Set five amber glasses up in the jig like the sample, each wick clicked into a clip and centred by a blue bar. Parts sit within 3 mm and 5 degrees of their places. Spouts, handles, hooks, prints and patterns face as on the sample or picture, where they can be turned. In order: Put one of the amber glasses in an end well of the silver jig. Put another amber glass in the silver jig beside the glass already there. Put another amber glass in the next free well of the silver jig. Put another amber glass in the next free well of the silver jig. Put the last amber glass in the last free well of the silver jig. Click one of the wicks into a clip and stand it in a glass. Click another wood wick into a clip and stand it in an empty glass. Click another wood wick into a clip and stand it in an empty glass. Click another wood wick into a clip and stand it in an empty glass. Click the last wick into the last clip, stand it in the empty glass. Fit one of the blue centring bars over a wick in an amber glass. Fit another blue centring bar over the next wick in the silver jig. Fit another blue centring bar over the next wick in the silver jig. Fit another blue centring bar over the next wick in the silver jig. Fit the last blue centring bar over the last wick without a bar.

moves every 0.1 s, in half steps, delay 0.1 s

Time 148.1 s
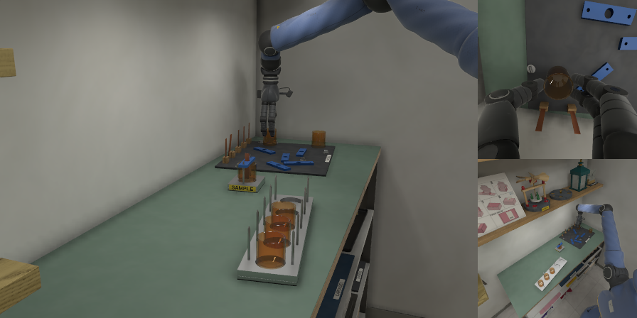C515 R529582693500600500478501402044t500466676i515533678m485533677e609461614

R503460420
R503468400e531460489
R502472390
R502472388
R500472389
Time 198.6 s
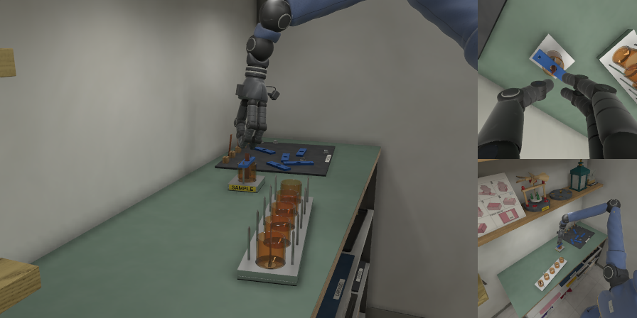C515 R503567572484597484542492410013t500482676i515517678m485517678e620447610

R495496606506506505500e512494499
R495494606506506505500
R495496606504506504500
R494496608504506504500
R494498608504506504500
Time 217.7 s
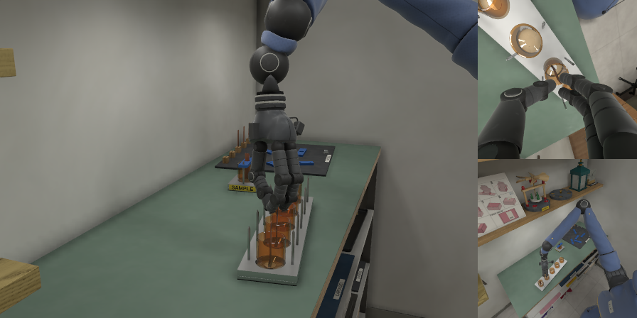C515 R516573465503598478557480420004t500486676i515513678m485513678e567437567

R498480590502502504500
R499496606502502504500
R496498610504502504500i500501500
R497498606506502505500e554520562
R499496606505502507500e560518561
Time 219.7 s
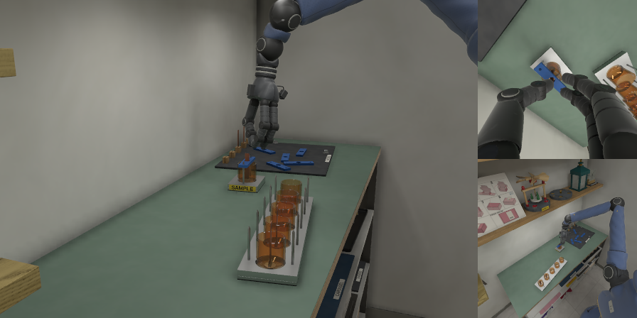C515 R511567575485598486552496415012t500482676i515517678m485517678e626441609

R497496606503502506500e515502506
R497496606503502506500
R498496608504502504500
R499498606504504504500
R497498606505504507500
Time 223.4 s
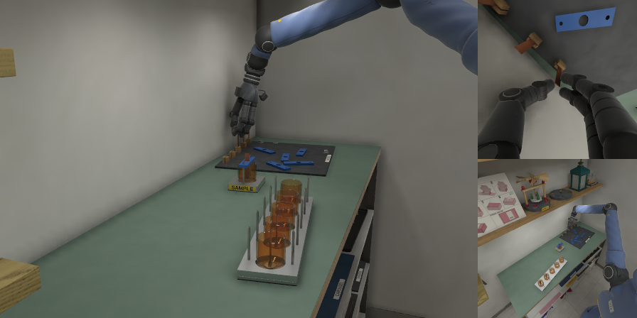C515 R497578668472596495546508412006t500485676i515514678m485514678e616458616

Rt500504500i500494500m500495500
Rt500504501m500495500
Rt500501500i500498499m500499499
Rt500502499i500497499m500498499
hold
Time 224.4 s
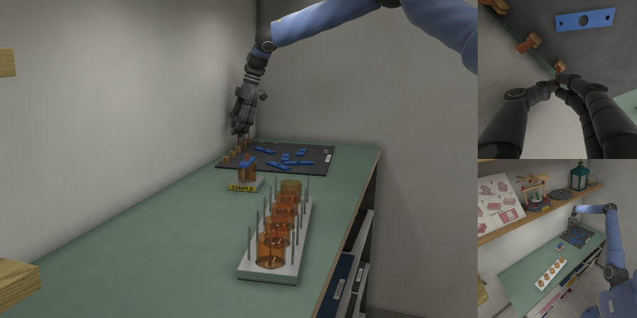C515 R497578668472596495546508412000t500490676i515507678m485506678e616458615

R506450499
R523450494
R552468487
R572486486498506500500
R577494490496516496500
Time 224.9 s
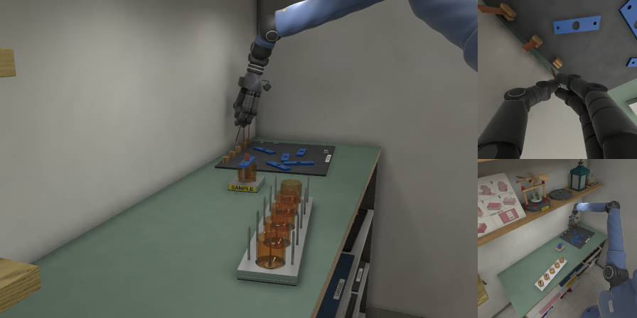C515 R502569666472596495546509412000t500491676i515506678m485505678e623452614

R577498494495526491500
R575500498493532489500
R574500502491534491500
R576502502489536491500
R576500502489536491500
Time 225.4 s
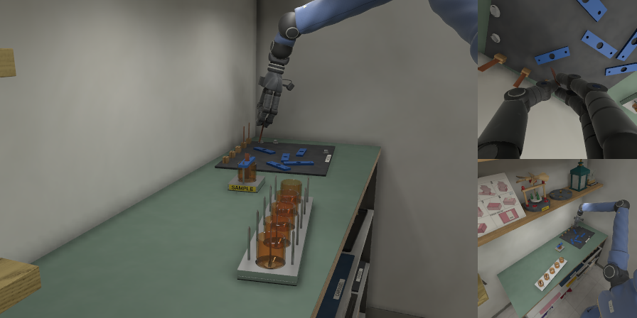C515 R522569665476597496524502403000t500491676i515506678m485505678e639448615

R574500502489534491500
R576500502489534491500
R574500502489534491500
R574500502487534493500
R576500502487536495500
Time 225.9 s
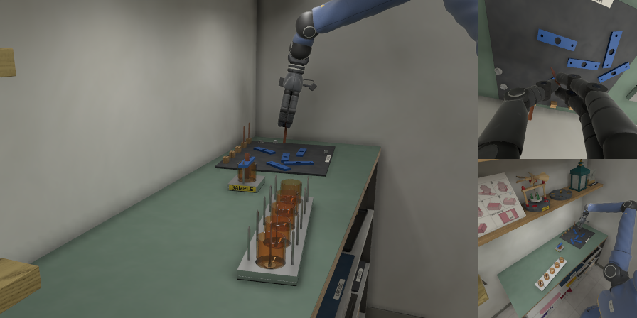C515 R542570666481598493491492401000t500491676i515506678m485505678e652448616

R576500502488536495500
R576500502488534497500
R574502502486534497500
R574500502486536498500
R570500500488532499500
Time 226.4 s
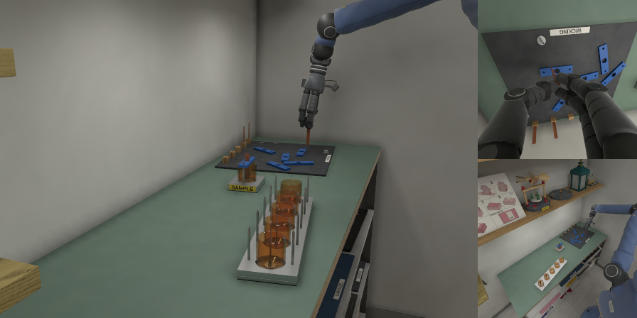C515 R563571667481597488459481411000t500491676i515506678m485505678e671451617

R564500499488528499500
R550500499490524499500
R532500499494516499500
R516498500498508500500
hold
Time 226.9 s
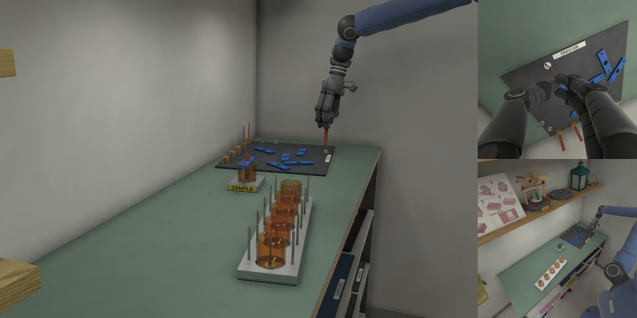C515 R578571668477596484439473426000t500491676i515506678m485505678e686455617

hold
hold
hold
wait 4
R498498496
R496498496
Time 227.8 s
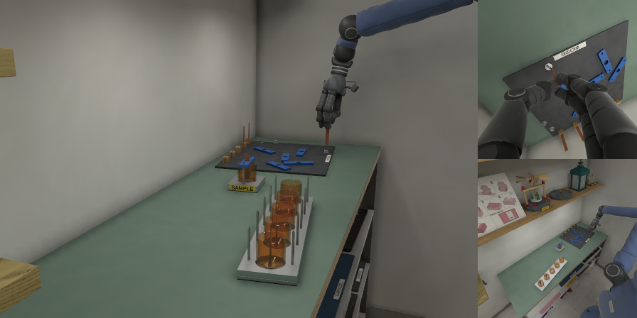C515 R579572668477596484438473427000t500491676i515506678m485505678e687455616

hold
hold
R498496496
hold
hold
hold
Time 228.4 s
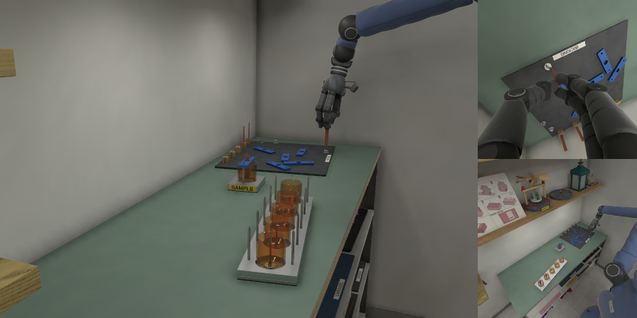C515 R578572668477596484438473427000t500491676i515506678m485505678e687455617

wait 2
R498502498500500498500t500504498i500496498m500497499
R498508498500502496500t500510496i500492496m500493497
R498512498500502496500t500516492i500487494m500488494
R498512498500502496500t500518491i500485493m500487493
R498512498501502494500i500485493
R498510498
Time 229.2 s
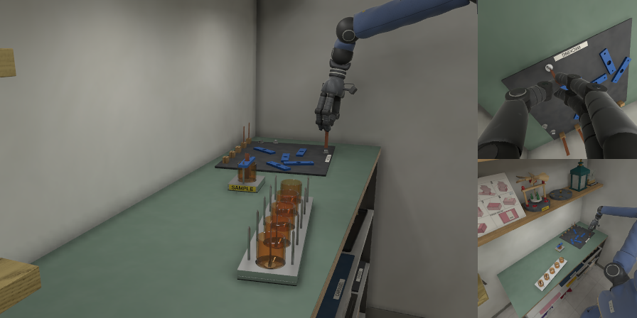C515 R578574668480597484436474427000t500493675i515505677m485503677e684456617

hold
hold
hold
hold
hold
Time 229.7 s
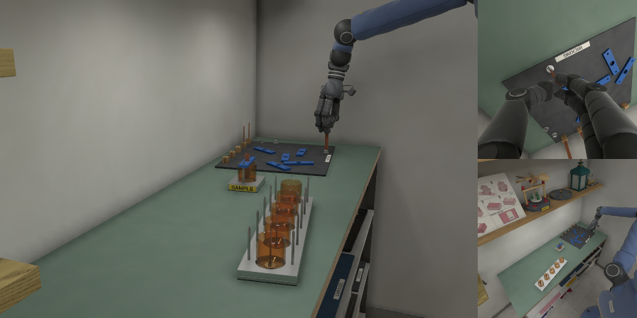C515 R578576668481597484435476428000t500494675i515504677m485503676e683456618

hold
Ri500485493
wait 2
R500500498500498500500
R500502498500496502500
R500506498
R500508498
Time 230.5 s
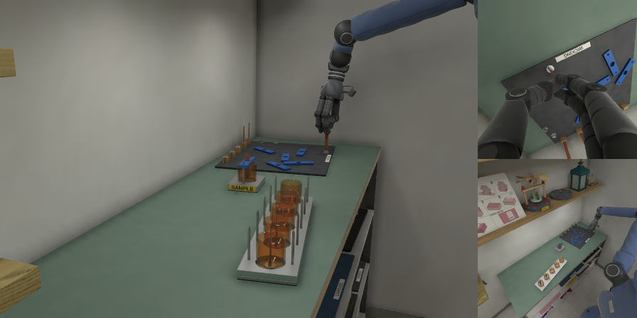C515 R578577668481597484437475427000t500494675i515504677m485503676e683456618

R498508498
R498506498
hold
Rt500515492
hold
hold
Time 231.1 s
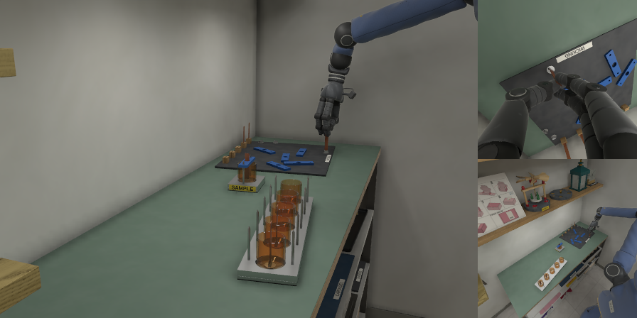C515 R578578668481597484437475427000t500494675i515504677m485503676e683457619

hold
R498506496
R498512496
R498516496500500500500
R498520498
R498522498t500515492
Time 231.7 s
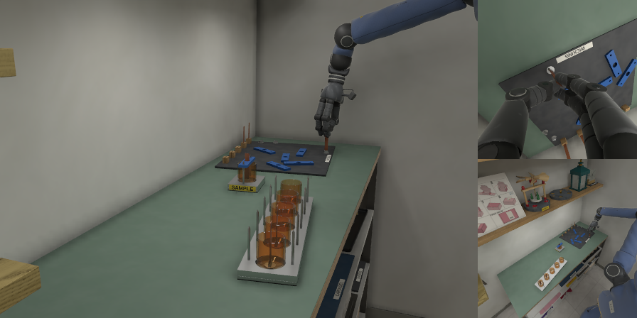C515 R578579668480597484437475427000t500494674i515504677m485503676e683458619

R498524498
R498524496
R498522496
R498516496
R498508496
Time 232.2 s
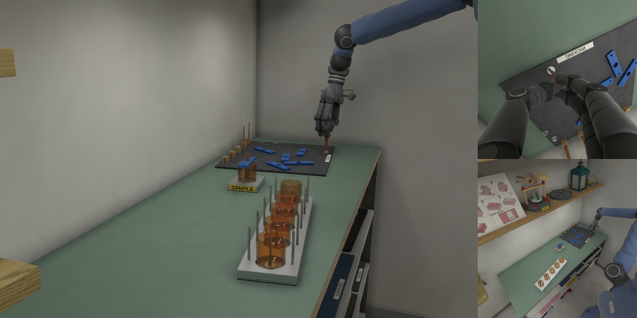C515 R578580668481597483437475427000t500496673i515505677m485504676e682459619

R498496496
R500484496
R500472496
R501464494
R501468494
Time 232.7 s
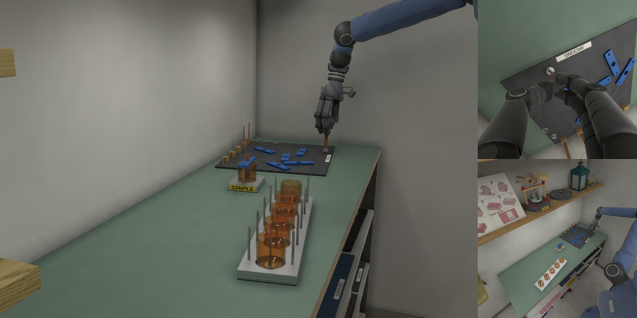C515 R578576669481597483437475427000t500495674i515504677m485503676e683456618

R500480496
R498490500
hold
hold
hold
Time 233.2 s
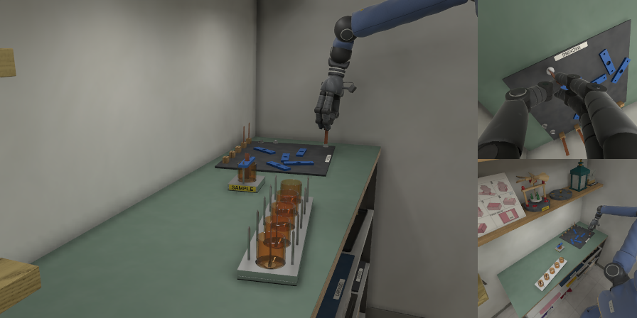C515 R578573668481597484437475427000t500495674i515504677m485503676e683454617

R500496496
hold
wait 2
R500486498t500511495i500490495m500491496
R499474494t500507497i500493497m500494498
R493464473500496500500t500504498i500495498m500497499
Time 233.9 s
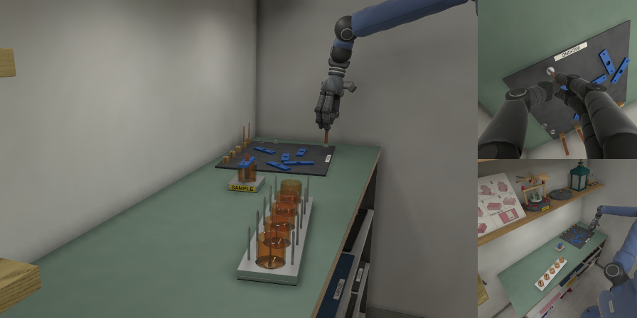C515 R578572668481597484437475427000t500494675i515504678m485503676e683454617

R483462448500490500500t500503499i500496499m500498500
R475466419500484500500t500502500i500497499m500499500
R469474400500478500500t500501500i500498499m500499500
R467480392500478500500m500499500e490492497
R466482390500478500500t500500499i500498499m500500499e488496501
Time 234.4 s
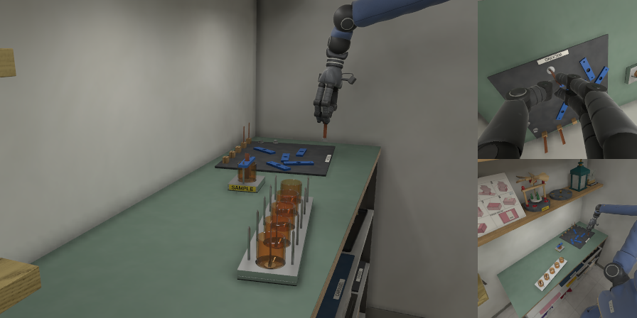C515 R573564653482597482445475420000t500493676i515505678m485504677e684448613

R467482392500478500500i500498499m500500499
R466480390498476500500t500499500i500499499
R466480390498476500500m500501501
R464480389498478500500
R465482392500478500500i500499500e471504509
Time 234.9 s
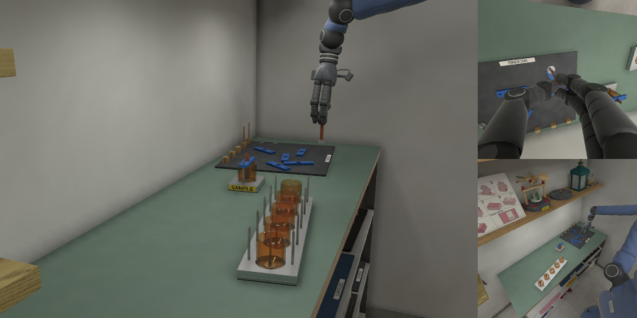C515 R565559624487597480463476410000t500492675i515506678m485505677e681444611

R465482392500478502500e471534525
R465482392498476502500e465538528
R466482390498476500500e453522521
R468484390500478500500e445504510
R466486388500478500500e439502507
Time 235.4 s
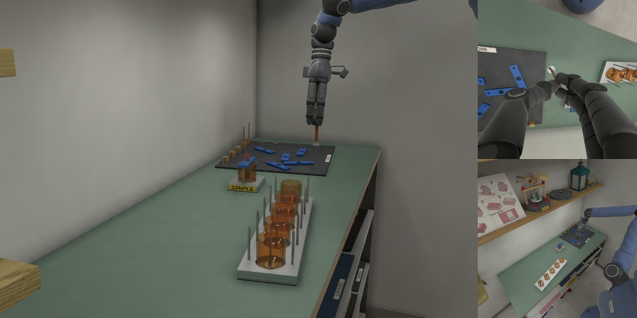C515 R555555595491597478483477404000t500492676i515506678m485506678e674447615

R466486390498478500500
R467488394498478500500
R471492400498478500500
R472494408498480500500e432492497
R472494406498482502500e430490492
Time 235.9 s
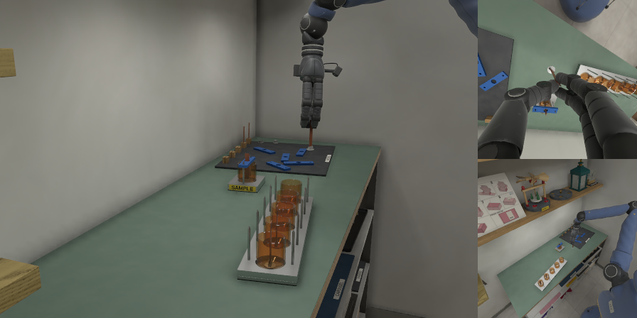C515 R546552567496597477502477403000t500492676i515506678m485506678e657447616

R469494398500480502500
R467496392500478502500
R465498392498478500500
R467498396498478500500
R471496398498478502500
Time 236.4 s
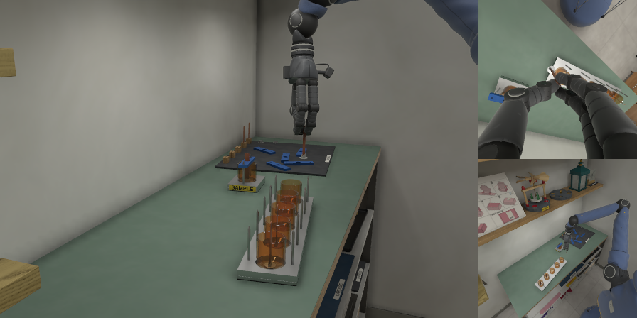C515 R538552539500597477521478405000t500492676i515506678m485506678e634446614

R472496402500480502500
R475496411500482502500e416506475
R477498419498484502500e429500472
R478496423498486502500
R480496425498486500500
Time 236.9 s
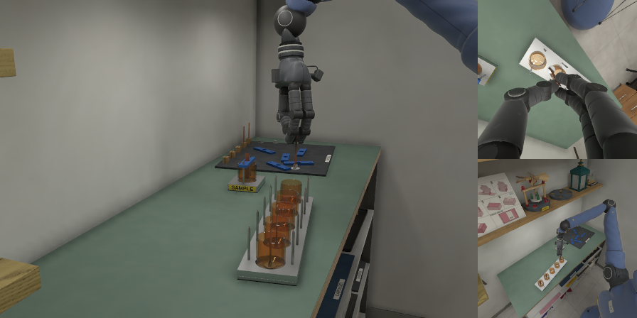C515 R530552514504597478538478410000t500492676i515506678m485506678e609447607

R480496425498484500500
R478500427498484502500
R478504427498484502500e453454435
R480510425498484502500e461432417
R483534436500486502500e448472438
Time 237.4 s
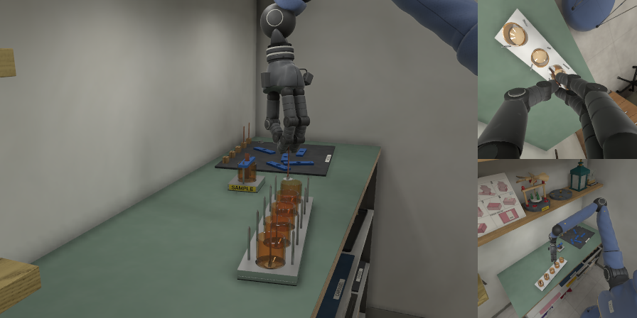C515 R524553494507597478551478417000t500492676i515506678m485506678e592439592

R487564452498492502500
R492576477
R498564496498500502500
R504544500
R506526501
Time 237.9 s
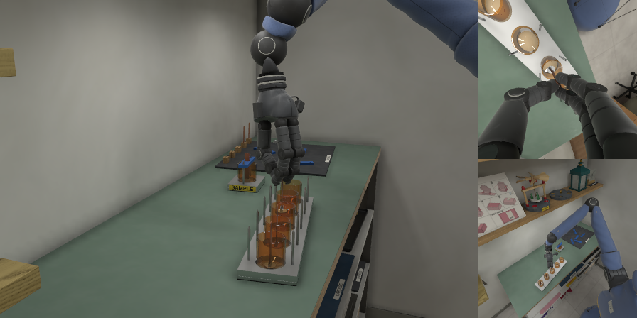C515 R520568484509597479556478420000t500492676i515506678m485506678e579439581

R504512500
hold
hold
hold
hold
